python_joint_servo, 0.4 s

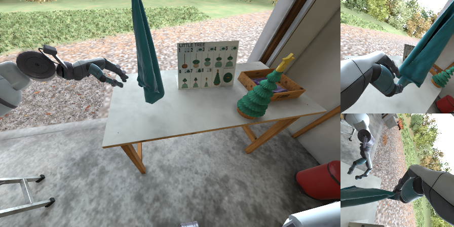R joints 143 33 -77 102 81 -77 0, 729 0 565, 48 -25 -84, 46 89 0, 0, tips 18 50 154, 30 59 154, 5 64 154. L joints 102 64 -76 111 113 -34 32, 697 119 255, -24 -78 -58, -96 30 0, 30, tips 22 -33 153, 30 -83 155, 6 -84 154. Torso joints 418. Base. Head -10 50. Camera 218 -14 565, 63 -11 -77, -18 -98 0
right.servo_j([2.491, 0.581, -1.340, 1.784, 1.421, -1.344, 0.004])
right.gripper.move(0.000)
right.move_thumb(0.018, 0.050, 0.154)
right.move_index(0.030, 0.059, 0.154)
right.move_middle(0.005, 0.064, 0.154)
left.servo_j([1.778, 1.121, -1.318, 1.933, 1.975, -0.601, 0.554])
left.gripper.move(0.030)
left.move_thumb(0.022, -0.033, 0.153)
left.move_index(0.030, -0.083, 0.155)
left.move_middle(0.006, -0.084, 0.154)
torso.move(0.418)
base.move(0.000, 0.000, 0.000)
head.move(-0.181, 0.881)

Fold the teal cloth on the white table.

right.servo_j([2.461, 0.584, -1.300, 1.697, 1.592, -1.330, -0.124])
right.move_thumb(0.026, 0.088, 0.136)
right.move_index(0.028, 0.038, 0.143)
right.move_middle(0.007, 0.052, 0.148)
left.servo_j([1.765, 1.115, -1.292, 1.899, 2.031, -0.640, 0.484])
head.move(-0.180, 0.881)
